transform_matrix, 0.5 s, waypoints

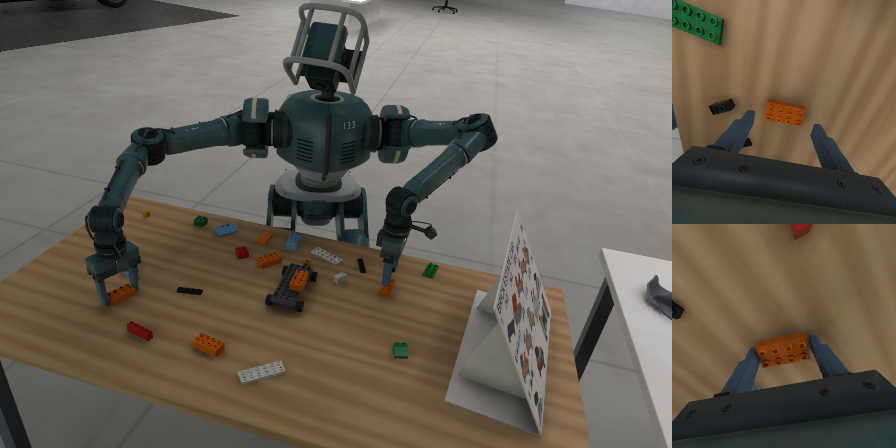R 513 -516 17, 0 1 -100, 72 -69 -1, 69. L 468 161 62, 0 0 -100, 92 -39 0, 79. Base. Camera 1531 -118 828, -86 10 -50, 7 99 7
right matrix: 0.690 0.724 -0.003 0.513 0.724 -0.690 0.010 -0.516 0.006 -0.009 -1.000 0.017; gripper: 0.069
left matrix: 0.390 0.921 0.001 0.468 0.921 -0.390 -0.005 0.161 -0.004 0.003 -1.000 0.062; gripper: 0.079
base: 0.000 0.000 0.000

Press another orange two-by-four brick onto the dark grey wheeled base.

right matrix: 0.690 0.724 -0.001 0.513 0.724 -0.690 0.010 -0.516 0.007 -0.008 -1.000 0.026; gripper: 0.053
